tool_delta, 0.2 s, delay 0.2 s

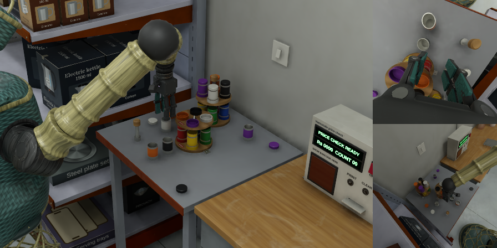R -73 1068 1886, 1 100 -1, -60 1 80, 46. Base. Camera 1223, 0 51 86, 100 -1 0

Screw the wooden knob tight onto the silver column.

R556573517499500500497 B500500500
